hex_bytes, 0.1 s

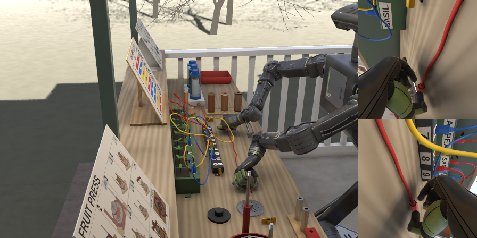R 242 874 1871, -4 67 74, -100 -1 -5, 12, tips 17 28 106, 17 67 108, 6 44 74, -10 40 67, -21 39 59. L 263 874 1291, 16 68 -72, 98 0 22, 12, tips 17 -28 106, 17 -67 108, 6 -43 74, -10 -40 66, -21 -39 60. Base. Camera 886, -1 40 92, 100 2 0

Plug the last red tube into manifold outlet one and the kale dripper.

82C805822800800800DE08008008008008008008008008008008008008008008008268018217EA7F07F3E02800800800800800800800800800800800800800800800800800800
